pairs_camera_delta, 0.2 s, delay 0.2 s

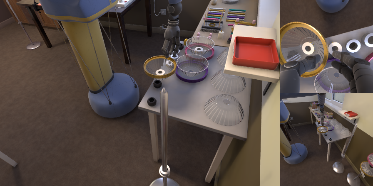R 187 -245 1121, 1 78 63, 70 -46 55, 31, tips 0 -27 177, 15 26 178, -15 26 178. Base. Camera 1500, -10 -69 -71

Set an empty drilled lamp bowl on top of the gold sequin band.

position x=+6 y=-13 z=-38 rotation rx=-1.0 ry=+0.3 rz=-1.4 grip=+19 thumb thumb_x=+0 thumb_y=-10 thumb_z=+0 index index_x=+0 index_y=+9 index_z=+0 middle middle_x=+0 middle_y=+10 middle_z=+0 | base forward=+0 left=+0 turn_left=+0.0
